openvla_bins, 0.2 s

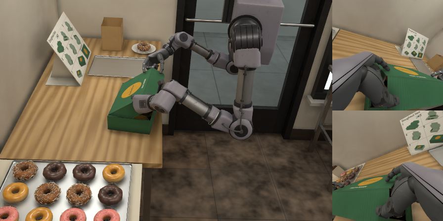R -67 -195 1858, -11 91 -41, -98 -2 21, 44, tips 15 6 124, 24 87 126, 5 43 75, -11 40 67, -27 37 60. L -96 -51 1647, 9 -6 99, 99 -5 -10, 45, tips 15 -6 124, 24 -88 126, 5 -43 74, -11 -40 66, -27 -38 59. Base. Camera 1922, 5 -82 -57

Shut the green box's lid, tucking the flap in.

128 132 130 128 118 144 103 128 132 128 128 124 128 128 128 126 128 128 126 128 128 127 127 131 130 132 119 143 102 128 124 128 128 132 128 128 128 127 128 128 127 128 128 127 128 128 128
